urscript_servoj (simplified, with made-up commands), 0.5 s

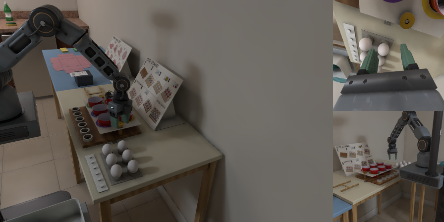R joints 20 42 97 -5 44 48, 499 -175 126, -8 -4 -100, 90 43 -9, 54. Torso joints 595. Base. Camera 220 -1051 705, 44 75 -49, 88 -48 6
servoj([0.3534, 0.7398, 1.6936, -0.0917, 0.7741, 0.8364])
rq_move(110)
set_torso([0.595])
set_base([0.000, 0.000, 0.0000])

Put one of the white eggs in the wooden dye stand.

servoj([0.4928, 0.8125, 1.6731, -0.0173, 0.6535, 0.3696])
set_base([0.000, 0.000, 0.0001])
